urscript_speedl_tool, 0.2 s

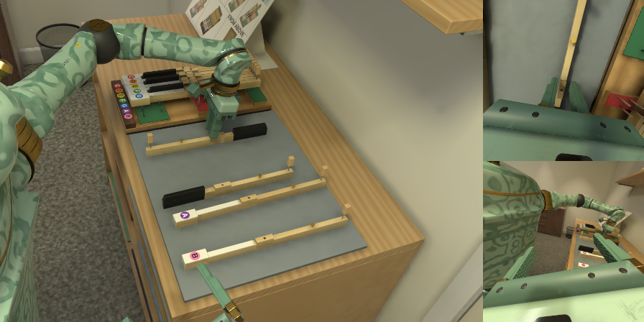R -41 573 318, -52 7 85, 78 -38 50, 110. L 0 756 899, -16 98 -6, -37 0 93, 24. Base. Camera 814, 7 69 72, 99 -10 0

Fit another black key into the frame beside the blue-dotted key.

speedl(in_tool([0.000, 0.000, 0.000, 0.00, 0.00, 0.00]), a=5) # right
rq_move(0) # right
speedl(in_tool([-0.009, -0.004, 0.044, 0.00, 0.00, 0.00]), a=5) # left
rq_move(199) # left
set_base([0.000, 0.000, 0.00])
